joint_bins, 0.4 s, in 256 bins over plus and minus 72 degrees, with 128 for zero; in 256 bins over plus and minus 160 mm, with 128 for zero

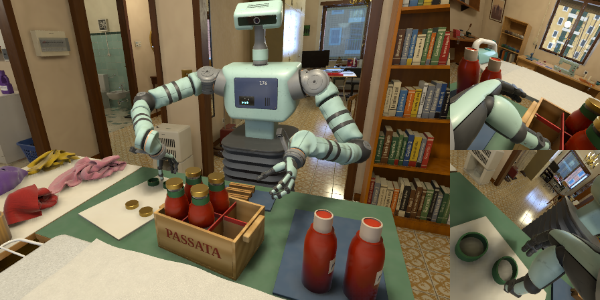R joints 62 57 -69 88 -118 125 5, 400 -266 63, 0 0 -100, -99 11 0, 54, tips 12 6 104, 18 73 106, 4 73 106. L joints 24 39 -23 115 24 -60 129, 564 175 177, 57 -70 -43, -77 -64 0, 76, tips 13 5 104, 18 -84 105, 3 -84 105. Torso joints 281. Base. Camera 1214 334 534, -86 -37 -36, -38 92 -3

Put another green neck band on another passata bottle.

128 128 128 128 128 128 128 170 128 128 128 128 128 128 128 128 128 119 152 140 116 139 156 120 242 128 128 128 128 128 128 128 128 128 128 128 128 128
